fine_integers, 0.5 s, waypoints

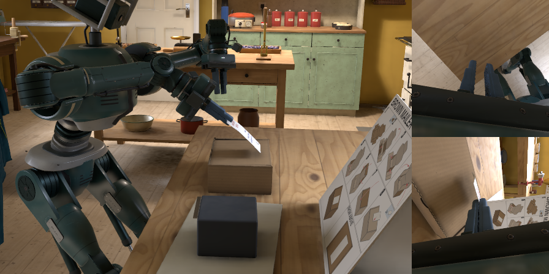R 560 -115 162, 73 36 -58, 52 26 82, 0. L 313 286 144, 20 -20 -96, -41 -90 10, 16. Base. Camera 1209 -1306 500, -49 83 -27, 86 51 1
56046,-11487,16229,12769,20653,10655,2,31328,28648,14404,28991,-6121,3535,1609,0,0,0

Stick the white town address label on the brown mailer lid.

55450,-11739,11330,14165,22867,7768,0,31327,28628,14420,28987,-6127,3543,1609,-1,-25,0
